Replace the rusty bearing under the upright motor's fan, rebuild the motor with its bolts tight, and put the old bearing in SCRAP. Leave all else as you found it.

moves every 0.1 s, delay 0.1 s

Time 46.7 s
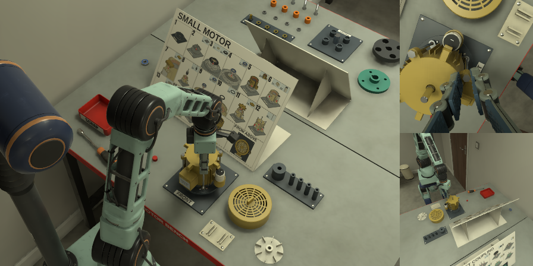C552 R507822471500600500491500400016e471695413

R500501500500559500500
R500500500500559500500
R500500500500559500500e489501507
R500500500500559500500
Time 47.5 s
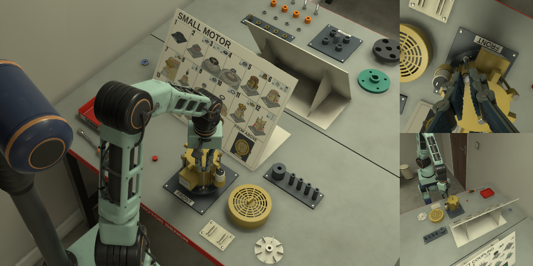C552 R507822471500600500400500503010e464696417

hold
hold
hold
hold
R500500500500475500500
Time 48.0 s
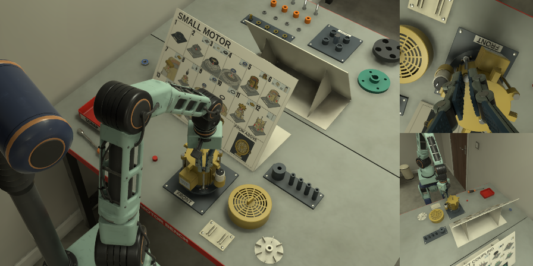C552 R507822471500600500400500504009e464696417

R500500500500451500500
R500500500500443500500
R500500500500443500500
R500500500500443500500
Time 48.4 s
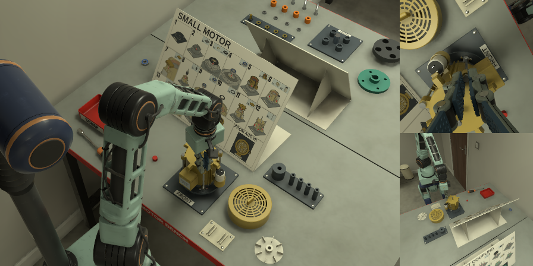C552 R507822471500600500420500440009e467695416

R500500500500441500500
R500500500500442500500
R500500500500442500500
R500500500500442500500
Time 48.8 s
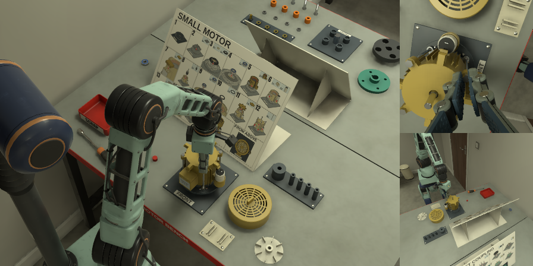C552 R507822471500600500494500400009e470695414

R500500500500441500500
R500500500500442500500
R500500500500442500500
R500500501500442500500
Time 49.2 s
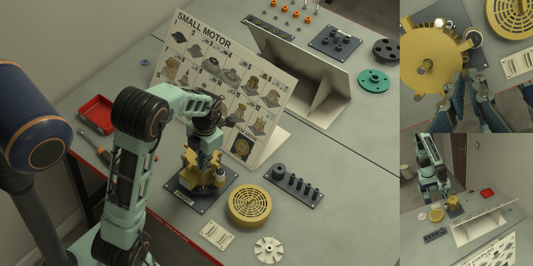C552 R507822470500600499580500439009e474695412

R500500501500441500500
R500500501500441500500
R500500501500442500500
R500500501500442500500
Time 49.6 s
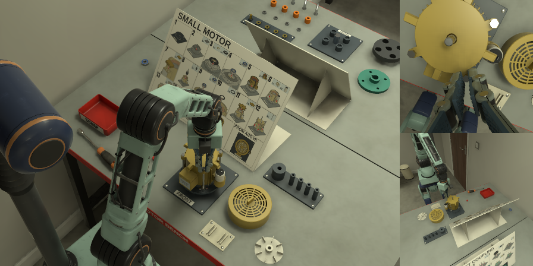C552 R507822470500600499599500512009e476695410

R500500501500442500500
R500500501500442500500
R500500501500442500500
R500500501500441500500
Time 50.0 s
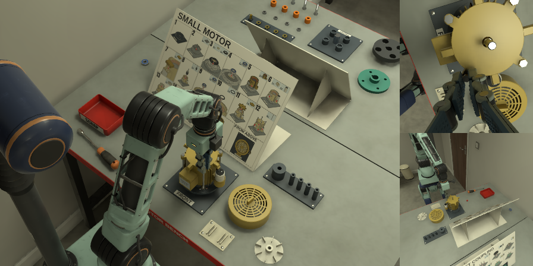C552 R507822470500600500554500584009e479695409

R500500501500442500500
R499500501500441500500
R499500501500445500510
R499500500500466500507
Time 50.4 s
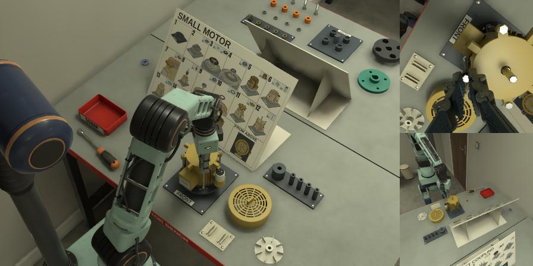C552 R507822471500600500471500596009e482695407

hold
R500500500
hold
hold
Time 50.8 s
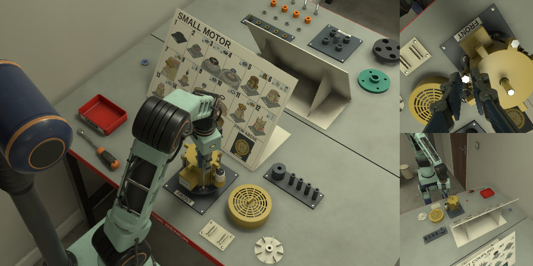C552 R507822471500600500453500588016e484695406

hold
R500500499500524500500
R500500499500548500500
R500500500500557500500
R500500501500558500500
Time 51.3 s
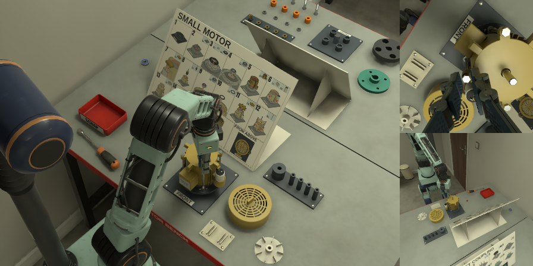C552 R507822470500600500487500599016e482695407

R501500500500558500500
R500500500500558500500
R500500500500558500500
R500500500500558500500
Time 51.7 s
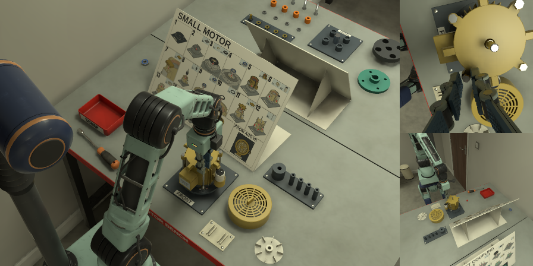C552 R507822471500600500567500574016e479695409

R500500500500558500500
R500500500500559500500
R500500500500559500500
R500500500500559500500
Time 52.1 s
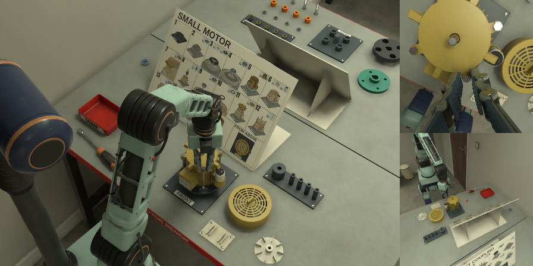C552 R507822471500600500600500497016e476695410

R500500500500559500500
R500500500500558500500
R500501500500558500500
R500501500500558500500
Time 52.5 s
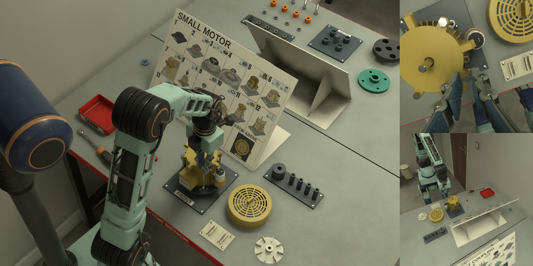C552 R507822471500600500561500421016e473695412

R500500500500559500500
R500500499500558500500
R500500500500558500500
R500500500500558500500
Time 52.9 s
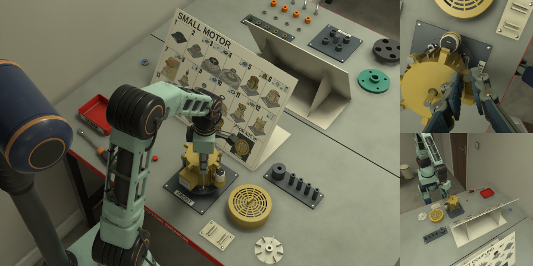C552 R507822471500600500479500402016e470695414

R500500500500558500500
R500501499500558500500
R500500500500557500500e488502506
R500500501500555500484
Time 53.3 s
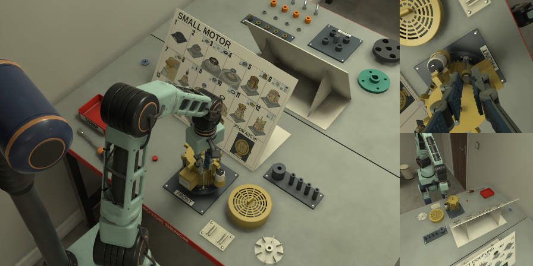C552 R507822470500600500408500462016e466695416

R499500501500535500500
R500500500500512500500
hold
hold
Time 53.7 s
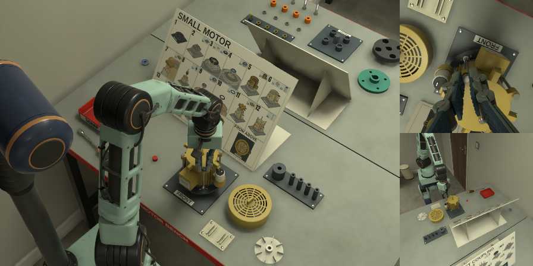C552 R507822471500600500400500504009e464696417

hold
hold
hold
R500500499500477500500
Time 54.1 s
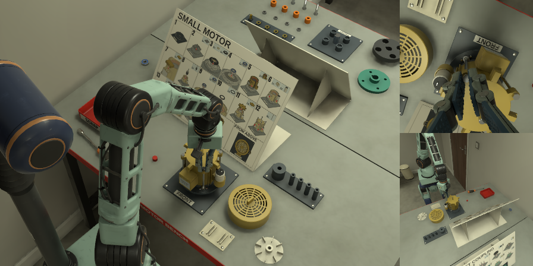C552 R507822471500600500400500503009e464696417

R500499499500453500500
R500499500500445500500
R500499500500444499500
R500499500500443499500
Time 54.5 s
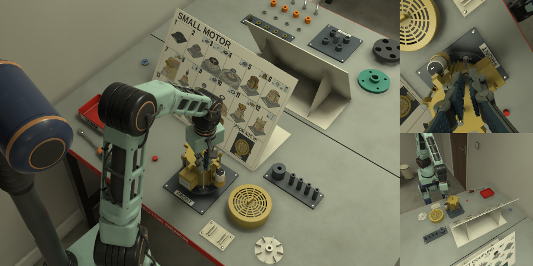C552 R507822471500600500425500434009e467695415

R500499500500443500500
R501499500500444500500
R501499500500444500500
R501499500500443500500
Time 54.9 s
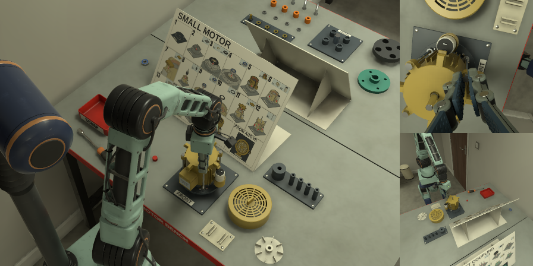C552 R507822471500600500489500401009e469695414

R501498500500443500500
R501498500500443500500
R500498501500444500500
R500498501500444500500
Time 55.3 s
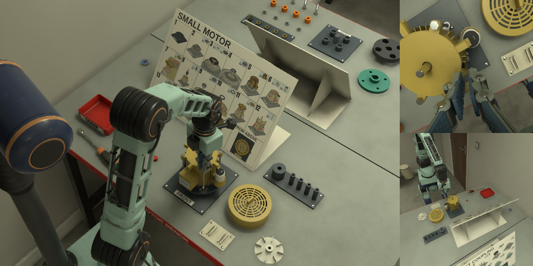C552 R507822470500600500567500426009e472695412

R500498501500444500500
R500498501500444500500
R500498501500445500500
R500498501500445500500
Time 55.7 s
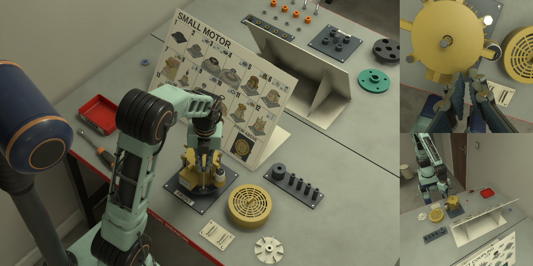C552 R507822470500600500600500500009e475695410

R500498501500443500500
R500498501500443500500
R500497501500444500500
R499497501500443500500
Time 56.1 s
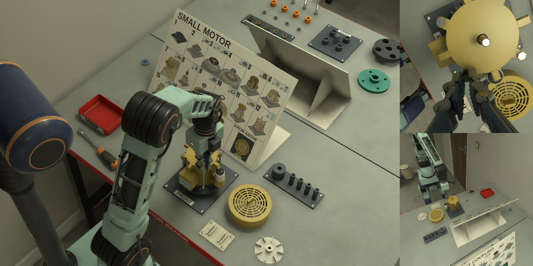C552 R507822470500600500566500575009e478695409

R499497501500443500500
R499497501500443500500
R499497500500448500500
R499498500500468500500
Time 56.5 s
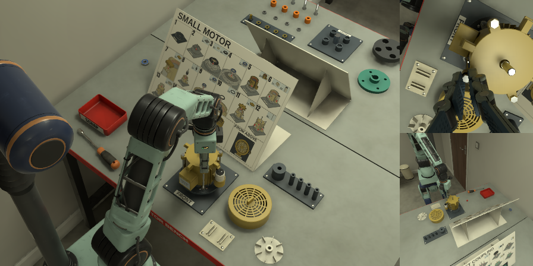C552 R507821471500600500479500598009e482695407

hold
R500501500500498501500
hold
hold
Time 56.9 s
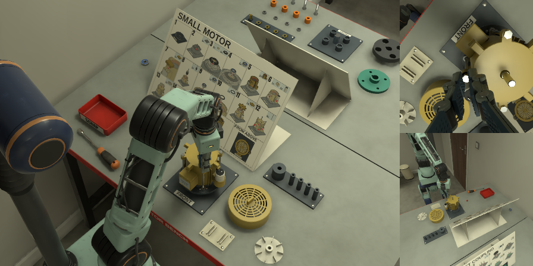C552 R507821471500600500469500595009e482695406

hold
hold
R499500500
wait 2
R499494499500508500500
R499487499500517500500
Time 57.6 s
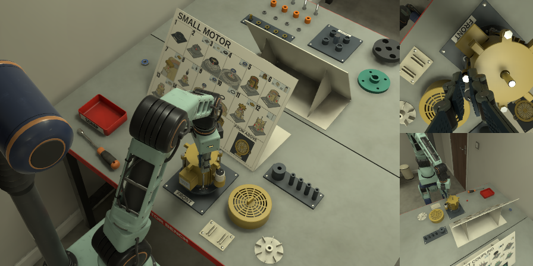C552 R507821471500600500471500596009e482695406

R499478500500527500500
R499470500500537500500
R500464500500545500500
R500462500500549500500
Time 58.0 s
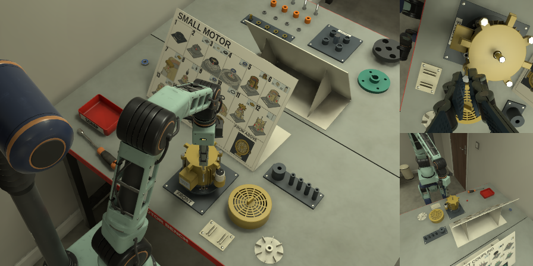C552 R507810470500600500517500599009e477693403

R500460501500551500500
R500461500500550500500
R500463500500547500500
R501469500500541500500
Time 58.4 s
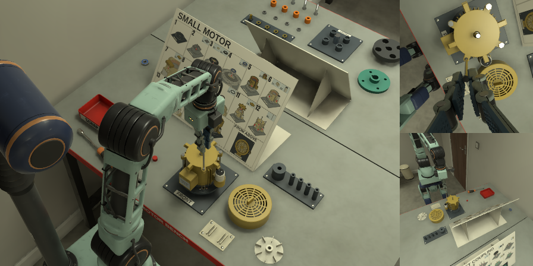C552 R507793470500600500579500561009e469691397

R501483500499524500500
hold
R500500500500501500500
hold
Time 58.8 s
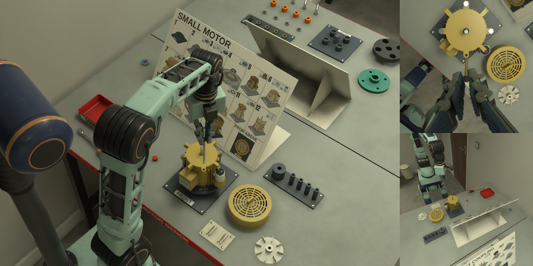C552 R507787471500600500594500535009e467690396

R502499500500502500500
R514495500500511500500
R529491499500522501500
R546492498501532501500
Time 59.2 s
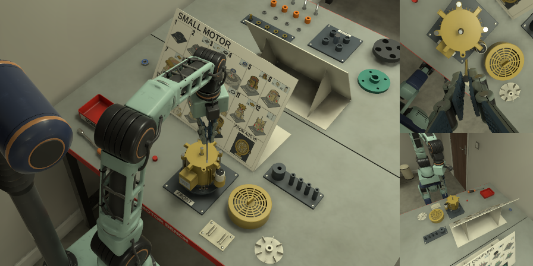C552 R511785471500600500597500524009e468690396

R558496498501538500500
R564498498500540499500
R565499498500540499500
R565500498500539499500
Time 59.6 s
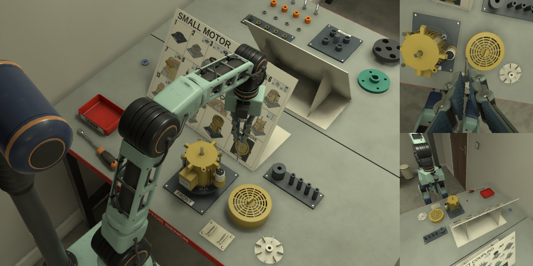C552 R536783469499600500595501469009e478693402

R565500497500539499500
R564500497500539499500
R564501497501539499500
R564504498501540499500
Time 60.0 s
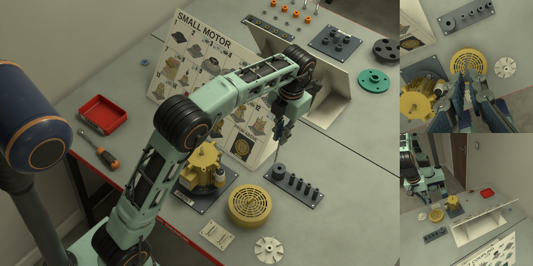C552 R564783468499600499561500421009e494702412

R562508498500542499500
R558520498500547499500
R550534499500550499500
R536549499500551499500
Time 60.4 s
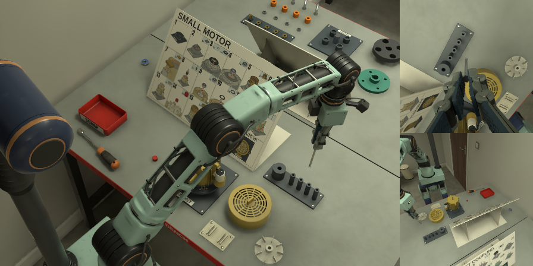C552 R592792467499600499489499401009e516724423

R521556500500546498500
R509549500500536498500
R502538501501526499500
R500521500501514499500
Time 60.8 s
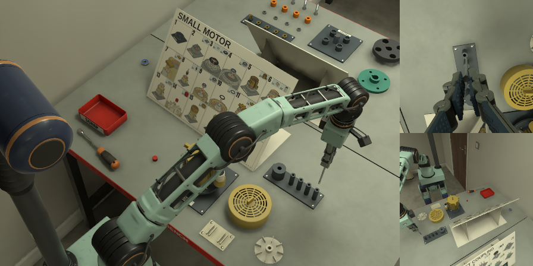C552 R598811467500600499442499419009e520731426

hold
R499500501
hold
hold
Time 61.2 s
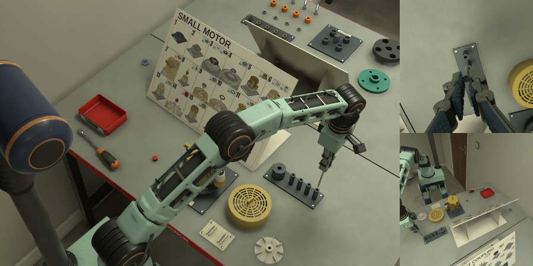C552 R597815467500600500435500424009e520731426

hold
R501508501
R502516502
R501517502
R500511501
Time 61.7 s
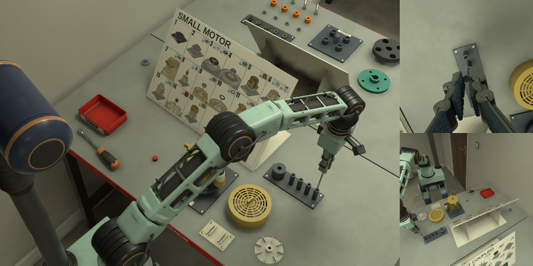C552 R598818467500600500435500424009e520733427

hold
R500501500
hold
hold
R500510500
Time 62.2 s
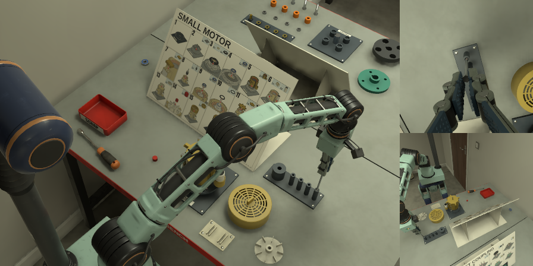C552 R598821467500600500435500424009e521733427

R499520500
R499525501
R500522501
R500518500
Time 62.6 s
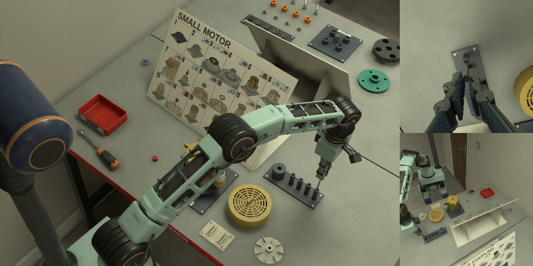C552 R598828467500600500435500424009e521735428

R500514500500500500500
R500507500
hold
hold
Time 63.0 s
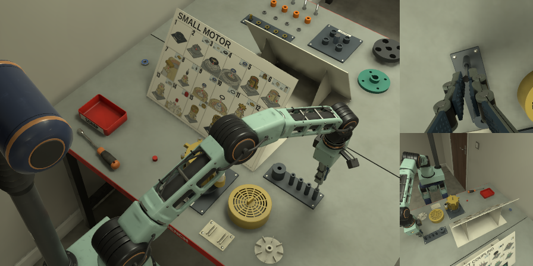C552 R598834467500600500435500424009e522738429

R500501500
R500500500500500500511
hold
hold
hold
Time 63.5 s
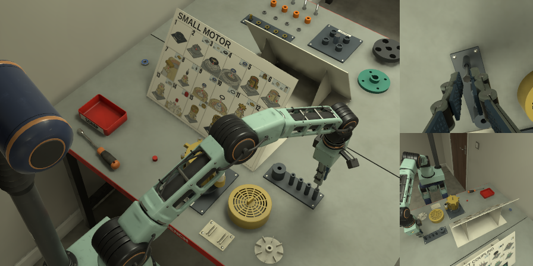C552 R598834467500600499435500424020e522737429

R500498500
R500493500
R499484500500501500500
R493466502500504500500
